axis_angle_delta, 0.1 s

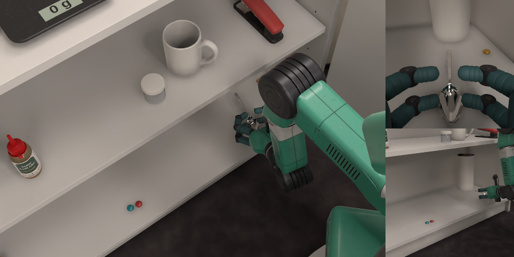R 484 373 148, 80 48 -35, 52 -86 1, 19, tips 18 -18 129, 18 16 129, -18 21 130, -18 -20 130. Camera -289 336 1359, 50 13 -85, 17 -98 -5

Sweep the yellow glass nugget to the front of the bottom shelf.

position: 4.0 -2.9 0.0; rotation: 0.00 0.00 -1.00 9.5; thumb: 0.0 -0.1 0.0; index: 0.0 0.0 0.0; middle: 0.0 -0.3 -0.2; ring: 0.0 0.4 -0.2
